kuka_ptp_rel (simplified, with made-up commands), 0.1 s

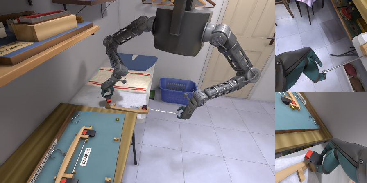R joints 16 60 -52 121 11 -89 92, 409 -332 843, -9 -11 -99, 79 -62 0, 19, tips 15 23 124, 15 70 125, 7 45 63, -10 42 56. L joints -21 48 -28 122 42 -63 72, 225 157 769, -48 -60 -65, -67 -22 70, 15, tips 15 -26 124, 15 -68 126, 6 -44 74, -10 -40 66. Torso joints 415. Base. Camera 1095 288 1500, -73 -39 -56, -50 87 4

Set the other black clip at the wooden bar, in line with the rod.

R: PTP_REL {A1 -1.33, A2 -1.28, A3 0.92, A4 -0.32, A5 0.36, A6 -3.83, A7 4.20}
R: GRIP(3.8)
L: PTP_REL {A1 -0.39, A2 0.08, A3 0.28, A4 0.07, A5 -0.13, A6 0.23, A7 0.41}
L: GRIP(15.2)
